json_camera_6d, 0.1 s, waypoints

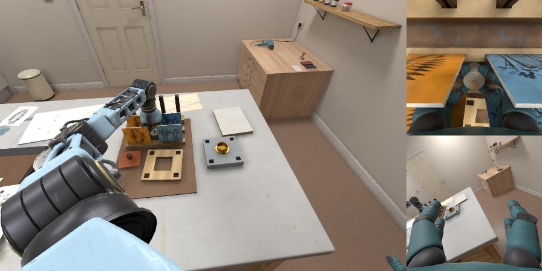R 383 223 311, 2 -58 81, 90 37 24, 112, tips 19 -66 131, 19 66 131, -19 66 131, -19 -66 131. L -214 -10 828, 0 71 71, 99 -7 7, 12, tips 19 14 128, 19 -15 129, -19 -15 130, -19 14 129. Base. Head 45 45. Camera 623, 0 -71 -70
{"right": {"position": [0.383, 0.223, 0.311], "rotation": [0.437, -0.726, -0.531, 0.899, 0.367, 0.238], "gripper": 0.112, "thumb": [0.019, -0.066, 0.131], "index": [0.019, 0.066, 0.131], "middle": [-0.019, 0.066, 0.131], "ring": [-0.019, -0.066, 0.131]}, "left": {"position": [-0.214, -0.010, 0.828], "rotation": [-0.100, -0.703, 0.704, 0.995, -0.068, 0.073], "gripper": 0.012, "thumb": [0.019, 0.014, 0.128], "index": [0.019, -0.015, 0.129], "middle": [-0.019, -0.015, 0.130], "ring": [-0.019, 0.014, 0.129]}, "base": [0.000, 0.000, 0.000], "head": [0.780, 0.779]}

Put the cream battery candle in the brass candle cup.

{"right": {"position": [0.382, 0.223, 0.310], "rotation": [0.437, -0.725, -0.532, 0.899, 0.367, 0.239], "gripper": 0.112, "thumb": [0.019, -0.066, 0.131], "index": [0.019, 0.066, 0.131], "middle": [-0.019, 0.066, 0.131], "ring": [-0.019, -0.066, 0.131]}, "left": {"position": [-0.214, -0.014, 0.824], "rotation": [-0.094, -0.704, 0.704, 0.996, -0.064, 0.068], "gripper": 0.000, "thumb": [0.018, -0.004, 0.119], "index": [0.019, 0.014, 0.112], "middle": [-0.019, 0.015, 0.112], "ring": [-0.019, -0.015, 0.111]}, "base": [0.000, 0.001, -0.001], "head": [0.779, 0.779]}
